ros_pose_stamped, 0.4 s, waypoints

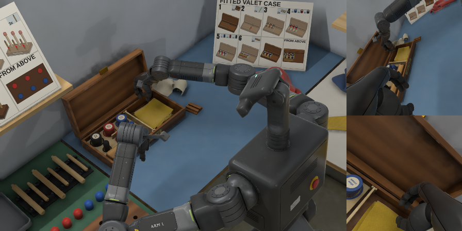R 735 -117 84, 0 -1 -100, 100 0 0, 22, tips 15 28 124, 24 65 125, 6 66 125, -10 40 66, -21 39 60. L 439 167 193, 0 0 -100, -64 77 0, 33, tips 15 -23 125, 24 -70 125, 6 -71 125, -10 -40 66, -22 -39 60. Base. Camera -484 926 1496, 51 -51 -69, -73 -68 -5
right_pose: {position: {x: 0.7350, y: -0.1172, z: 0.0844}, orientation: {x: 0.708, y: 0.706, z: -0.003, w: 0.001}}
right_gripper: {position: 0.0220}
right_thumb: {thumb_x: 0.0149, thumb_y: 0.0283, thumb_z: 0.1241}
right_index: {index_x: 0.0236, index_y: 0.0651, index_z: 0.1253}
right_middle: {middle_x: 0.0063, middle_y: 0.0655, middle_z: 0.1251}
right_ring: {ring_x: -0.0096, ring_y: 0.0401, ring_z: 0.0658}
right_little: {little_x: -0.0213, little_y: 0.0390, little_z: 0.0595}
left_pose: {position: {x: 0.4391, y: 0.1672, z: 0.1927}, orientation: {x: -0.342, y: 0.940, z: 0.001, w: 0.001}}
left_gripper: {position: 0.0327}
left_thumb: {thumb_x: 0.0154, thumb_y: -0.0229, thumb_z: 0.1245}
left_index: {index_x: 0.0238, index_y: -0.0705, index_z: 0.1253}
left_middle: {middle_x: 0.0062, middle_y: -0.0707, middle_z: 0.1252}
left_ring: {ring_x: -0.0097, ring_y: -0.0400, ring_z: 0.0658}
left_little: {little_x: -0.0215, little_y: -0.0393, little_z: 0.0598}
base: {forward: 0.0000, left: 0.0000, turn_left: 0.000}

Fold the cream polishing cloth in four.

right_pose: {position: {x: 0.7307, y: -0.1184, z: 0.1004}, orientation: {x: 0.707, y: 0.707, z: -0.001, w: 0.001}}
right_gripper: {position: 0.0221}
right_thumb: {thumb_x: 0.0148, thumb_y: 0.0285, thumb_z: 0.1241}
right_index: {index_x: 0.0238, index_y: 0.0659, index_z: 0.1247}
right_middle: {middle_x: 0.0063, middle_y: 0.0657, middle_z: 0.1252}
right_little: {little_x: -0.0208, little_y: 0.0391, little_z: 0.0591}
left_pose: {position: {x: 0.4400, y: 0.1666, z: 0.1923}, orientation: {x: -0.342, y: 0.940, z: 0.001, w: 0.001}}
left_gripper: {position: 0.0335}
left_thumb: {thumb_x: 0.0154, thumb_y: -0.0230, thumb_z: 0.1245}
left_index: {index_x: 0.0234, index_y: -0.0710, index_z: 0.1250}
left_middle: {middle_x: 0.0060, middle_y: -0.0713, middle_z: 0.1249}
left_ring: {ring_x: -0.0097, ring_y: -0.0399, ring_z: 0.0657}
left_little: {little_x: -0.0216, little_y: -0.0395, little_z: 0.0595}
base: {forward: 0.0005, left: 0.0001, turn_left: 0.000}
